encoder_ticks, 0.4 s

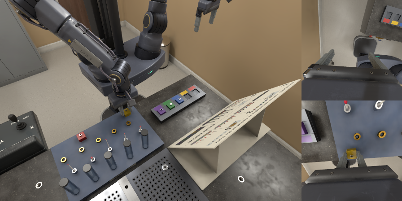R joints 27 18 29 127 -42 46 40, 341 -234 41, 0 0 -100, -12 -99 0, 29. L joints -13 -10 -11 109 -22 82 5, 311 301 239, 0 0 -100, 0 -100 0, 110. Torso joints 495. Base. Camera 762 -464 664, -48 43 -77, 67 74 0
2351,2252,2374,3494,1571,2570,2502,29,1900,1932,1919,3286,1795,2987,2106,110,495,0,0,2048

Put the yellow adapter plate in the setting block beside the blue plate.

2340,2231,2392,3478,1608,2605,2489,0,1900,1932,1919,3286,1795,2987,2106,110,495,0,0,2048
